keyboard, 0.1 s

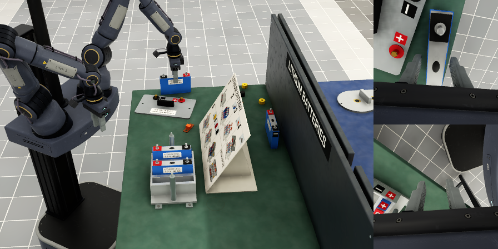R -368 1031 1390, 0 100 0, -72 0 70, 33. L -91 1137 1913, 0 100 0, -12 0 99, 47. Base. Camera 2071, -2 60 80, 100 3 0

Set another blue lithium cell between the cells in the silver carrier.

-
